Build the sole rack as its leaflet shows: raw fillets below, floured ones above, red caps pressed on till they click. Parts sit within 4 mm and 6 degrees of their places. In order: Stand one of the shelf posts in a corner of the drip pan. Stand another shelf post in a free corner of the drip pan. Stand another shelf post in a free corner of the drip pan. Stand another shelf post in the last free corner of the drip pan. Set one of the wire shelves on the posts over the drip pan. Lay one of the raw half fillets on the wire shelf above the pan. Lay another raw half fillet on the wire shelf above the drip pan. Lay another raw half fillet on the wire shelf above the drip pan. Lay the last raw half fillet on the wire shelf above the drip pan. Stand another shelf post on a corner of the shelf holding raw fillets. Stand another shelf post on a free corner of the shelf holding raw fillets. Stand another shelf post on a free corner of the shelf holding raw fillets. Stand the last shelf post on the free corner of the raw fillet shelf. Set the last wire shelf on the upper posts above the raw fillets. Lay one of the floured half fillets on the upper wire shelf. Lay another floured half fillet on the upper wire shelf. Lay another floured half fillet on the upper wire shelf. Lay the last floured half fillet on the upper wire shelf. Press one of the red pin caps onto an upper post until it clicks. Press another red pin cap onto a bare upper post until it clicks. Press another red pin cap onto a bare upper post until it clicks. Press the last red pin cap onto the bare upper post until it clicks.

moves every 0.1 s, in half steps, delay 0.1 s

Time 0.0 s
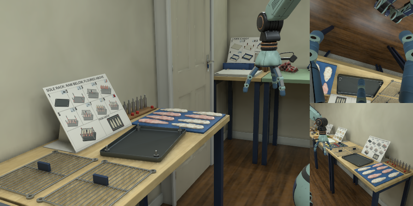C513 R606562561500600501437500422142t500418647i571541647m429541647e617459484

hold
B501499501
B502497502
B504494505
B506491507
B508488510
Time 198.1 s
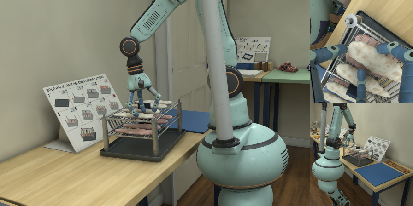C513 R487578555517598494408518534062t500462640i534520641m466520641e544460560

R502482499502500511500
R503466501508500519500
R503460501509500521500
R504464499508500519500
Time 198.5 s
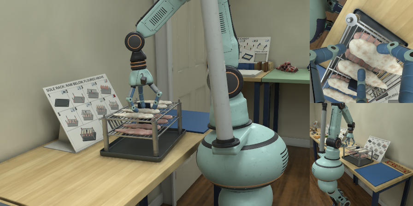C513 R487573555507600497406508534063t500461641i534520641m466520641e551458560

R500480500503500512500
R500494500
hold
hold
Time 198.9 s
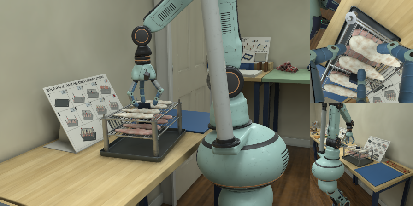C513 R487569555500600499406500534063t500461641i534520641m466520641e560458560

hold
Rt500494503i505502503m495503503
Rt500480507i516509507m484509507
Rt500469507i528516507m471516507
Rt500467503i529517503m471517503
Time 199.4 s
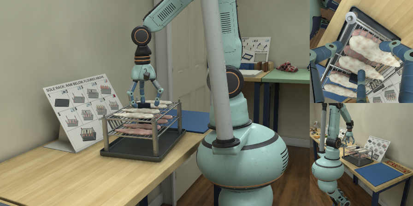C513 R487569555500600499406500534086t500448646i544525646m456525646e560458560

Ri522513499m478513499
Rt500488498
Rt500493498
hold
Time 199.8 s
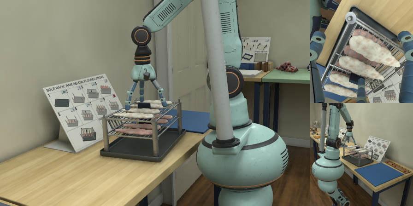C513 R487569555500600499406500534142t500420647i570540647m430541647e560458560

Rt500499500
R499498503t500507501i495497500m505497500
R499492517500496500500t500514500i490494499m510494499
R501488540500490500500i491495499
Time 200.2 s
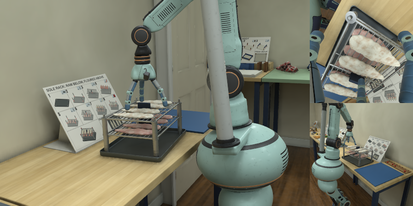C513 R487569556500600499406500534141t500421647i568539647m432539648e560458560

R503488573500482500500t500509499i491495499m508495499
R501490598501476502500t500506500i490494500m510494500
R500494615503472501500t500505500i489494500m511494500
R502498619502470499500t500505500i489494500m511494500
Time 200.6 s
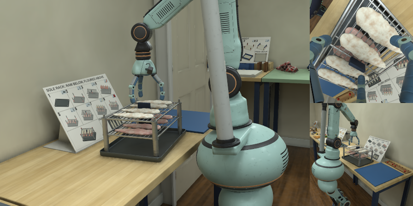C513 R487567573499600499402500519113t500434647i555532646m444532647e561457559

R502498621502470499500t500506500i489494500m510494500
R502500621503470501500t500507500i489494500m510494500
R501502620503470501500t500508500i489494500m510494500
R500502623503470501500t500509500i490494500m510494500
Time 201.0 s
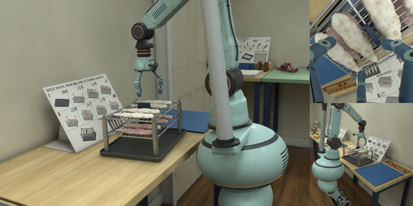C513 R488567600500600498400500497089t500441647i542525646m457525647e553458560

R497504622503470501500t500509500i490494500m510494500
R495508621503470501500t500509500i490494500m510494500
R490512622503470501500t500511500i490494500m510494500
R486514623503468501500t500512500i490494500m511494500
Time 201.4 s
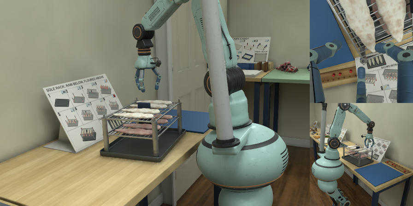C513 R487568626499600498403499474064t500452647i531518647m468518647e543461571

R479520620504466499500t500512500i494497500m510494500
R471526615503466501500t500512500i496497500m505497500
R461534610503466501500t500513500i497498500m504498500
R450542605503466501500t500501499m502499499
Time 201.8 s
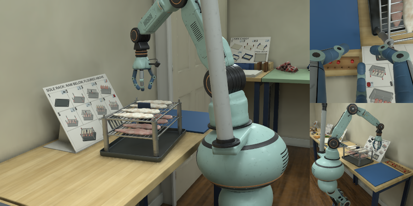C513 R482572652500600498413499451041t500467647i523513647m478513647e532469588

R437552590503468501500t500503499i492496498m507496498
R427562578503468501500t500502500i499499500m501499500
R424570566501468502500t500507499i496498498m504497498
R425578557501468502500t500509498i494496497m506496497
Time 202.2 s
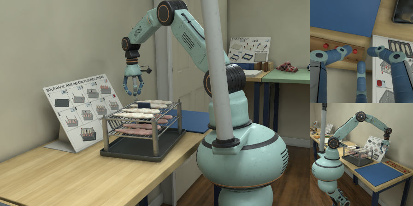C513 R469584670501600499427500431031t500472646i518511646m482511646e520486605

R433588547504470502500t500499500i501500500m499501500
R447590536504472502500t500501500i498499500m501500500
R467572519501478502500t500499502i505503503m494504503
R484552508501484502500t500501501
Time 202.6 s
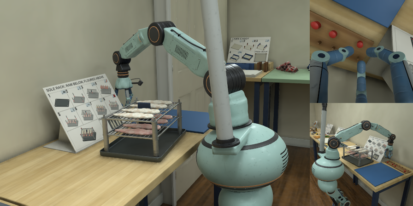C513 R457602680501600499444500417026t500476646i517509645m483510645e509506616

R492528503
hold
Ri501501500
hold
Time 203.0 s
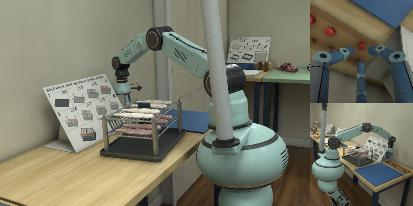C513 R455607680500600500448500415031t500476647i520511647m479512647e507512618

R500502500
R502516499
R503528498
R502534499
R500532500t500501500i499499500m501499500
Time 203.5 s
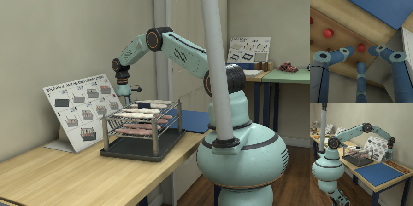C513 R456610680500600500448500415032t500476647i521512647m479512647e507513618

R500528500t500506498i492495497m508496497
R500520500t500501500i499499500m501499500
R500512500t500507497i491495496m509495496
Rt500499501i502501501m498501501
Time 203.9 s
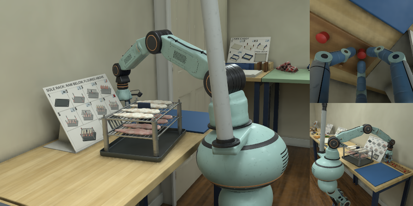C513 R456616680500600500448500415023t500480646i516509646m483510645e506515619

hold
Rt500502502i499499502m501499502
Rt500503500i498499500m501499500
Rt500511495i485492493m514492493
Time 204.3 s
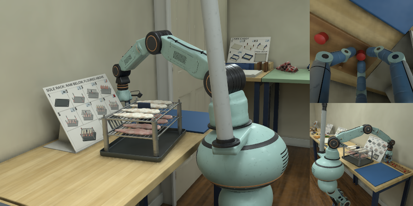C513 R456617680500600500448500415024t500480647i517510646m483510646e506516620

Rt500505500i496498500m504498500
Rt500501500i499500500m500500501
Rt500511495i487492492m513493493
Rt500521487i474485480m526485480
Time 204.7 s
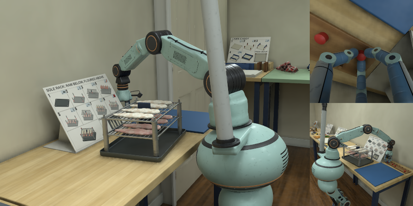C513 R456617680500600500448500415015t500484647i513508646m486508646e506516620

Rt500526483i469482473m532482472
Rm531482474
Rt500524484i470483475m530483475
hold
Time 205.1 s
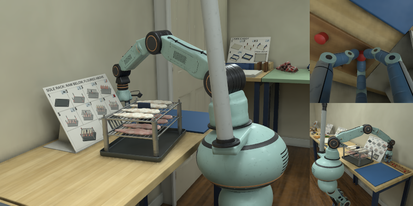C513 R456617680500600500448500415011t500487645i511507644m488507644e506516620

hold
R500482500t500523485
R502458499
R501422497
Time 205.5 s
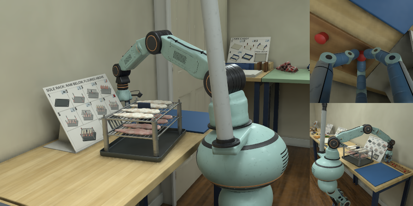C513 R456615680500600500448500415011t500487645i511507644m488507644e506515619

R501394497
R502380492
R504376485
R507376471
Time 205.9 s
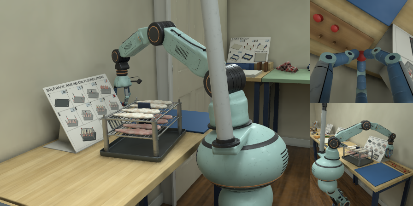C513 R456595679500600500448500415011t500487645i511507644m488507644e510505615

R510388455
R513416426
R517448400
R510480382
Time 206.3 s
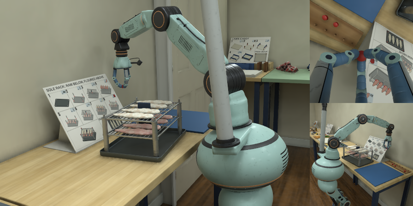C513 R458571669499600500448500415011t500487645i511507644m488507644e515489605

R500500375
R493508370
R489508372
R487506372
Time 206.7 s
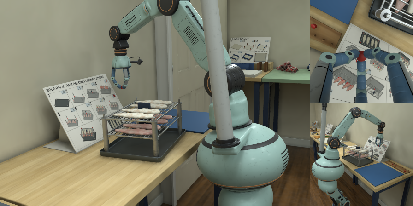C513 R459569643500600501448500415011t500487645i511507644m488507644e521475589

R485506373
R483508374
R482508375
R480506376
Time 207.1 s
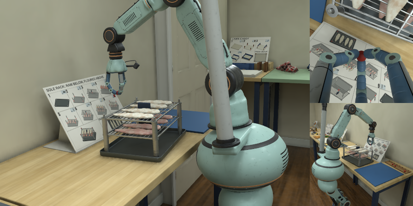C513 R455570614500600501448500415011t500487645i511507644m488507644e525469576

R480506374
R479506375
R479506375
R478506377
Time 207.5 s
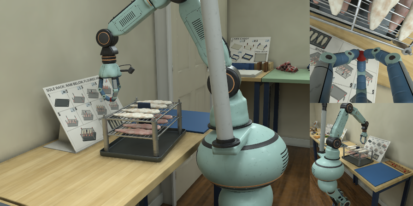C513 R451571587500600501448500415011t500487645i511507644m488507644e526466568

R479506386
R483506413
R488504443
R494502473
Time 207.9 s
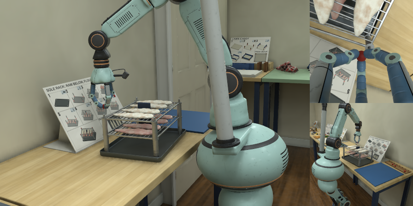C513 R447573563500600500448500415011t500487645i511507644m488507644e524467561

hold
hold
hold
R500510500502500499500
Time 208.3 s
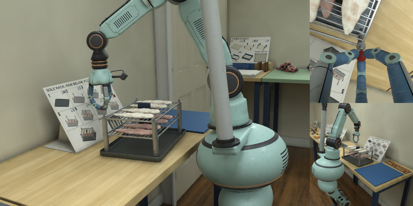C513 R447573559500600500448500415011t500487645i511507644m488507644e523467561

R503520501
R503520501502500499500
R501516502
R500518500
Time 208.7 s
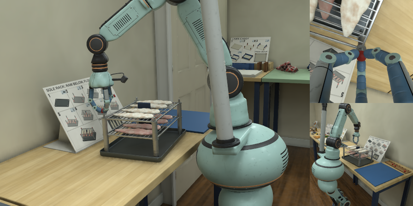C513 R447576560500600501448501415011t500487645i511507644m488507644e522468560

R500520500
R500522500
R500522500
R500522500
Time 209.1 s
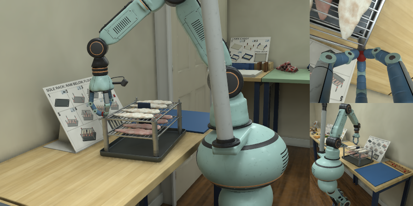C513 R447579560500600501448501415011t500487644i512507644m488507644e520468560

R498514501
R498500501
R498488501
R498486501
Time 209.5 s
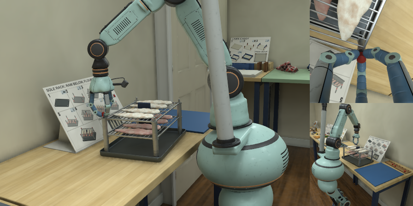C513 R447580559500600501448501415010t500487644i511505644m488507644e520469560

hold
hold
R499496498
R499498498
